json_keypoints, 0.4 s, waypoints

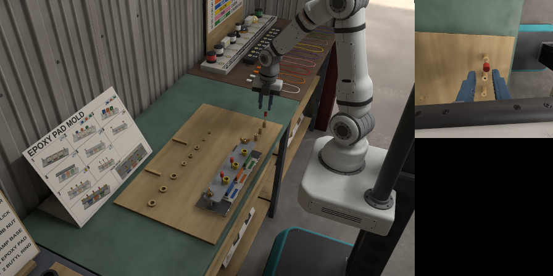R 396 -151 120, 0 1 -100, -100 -8 0, 27. Base. Camera 96 1122 986, 31 -71 -63, -92 -40 0
{"arm": {"points": [396.6, -152.6, 239.8, 419.6, -149.3, 119.8, 373.0, -153.2, 119.9]}, "base": [0.0, 0.0, 0.000]}

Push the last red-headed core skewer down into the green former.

{"arm": {"points": [391.7, -153.5, 205.6, 414.6, -151.1, 85.6, 368.0, -155.0, 85.7]}, "base": [0.1, 0.0, 0.000]}
